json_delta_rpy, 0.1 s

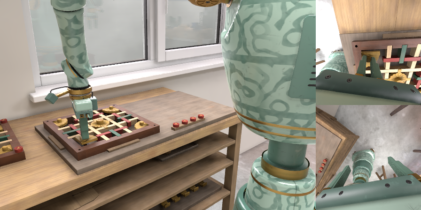R 346 -167 304, 0 0 -100, 0 -100 0, 110. L 67 597 76, 0 0 -100, 91 41 0, 13. Base. Camera -698 349 438, 94 2 -33, 2 -100 -1

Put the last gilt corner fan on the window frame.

{"left": {"position": {"x": 0.3, "y": 0.2, "z": -2.4}, "grip": 0.00}}
